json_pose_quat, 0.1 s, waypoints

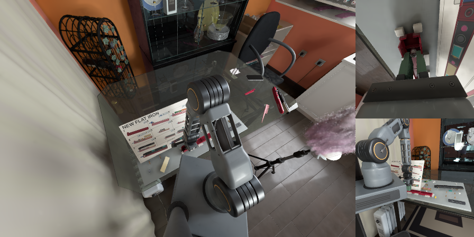R 291 167 40, 0 0 -100, 77 63 0, 11. Base. Head 12 58. Camera 7 181 828, 52 11 -85, 21 -98 0
{"arm": {"position": [0.291, 0.167, 0.040], "rotation": [0.000, 0.428, 0.904, -0.001], "gripper": 0.011}, "base": [0.000, 0.000, 0.000], "head": [0.208, 1.013]}

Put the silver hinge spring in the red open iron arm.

{"arm": {"position": [0.291, 0.167, 0.041], "rotation": [-0.001, 0.428, 0.904, 0.000], "gripper": 0.016}, "head": [0.205, 1.011]}
